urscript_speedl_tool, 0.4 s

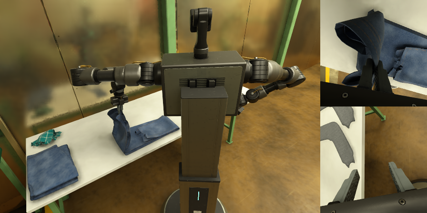R 480 828 1172, 4 81 58, 66 42 -63, 59. L -333 725 1098, -10 99 -7, 84 13 53, 7. Base. Camera 964, -4 54 84, 100 7 0

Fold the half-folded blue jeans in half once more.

speedl(in_tool([0.000, 0.000, 0.000, 0.00, 0.00, 0.00]), a=5) # right
rq_move(119) # right
speedl(in_tool([0.004, 0.025, -0.007, 0.03, 0.02, -0.01]), a=5) # left
rq_move(245) # left
set_base([0.000, 0.000, 0.000])
